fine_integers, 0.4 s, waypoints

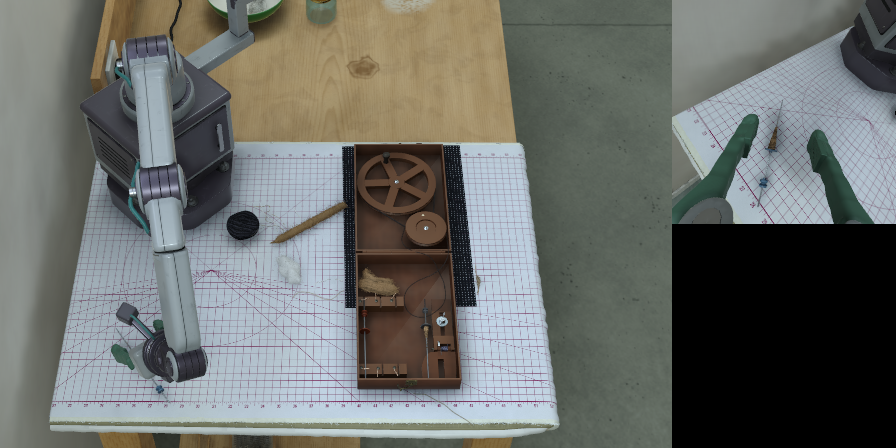R 274 -280 79, -73 9 -68, 12 99 -1, 60. Camera 1154 -712 1580, -44 43 -79, 70 71 0
27432,-27952,7868,-1467,-23166,-545,6000

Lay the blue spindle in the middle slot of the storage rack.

25911,-28493,3555,-1452,-23223,-614,2400
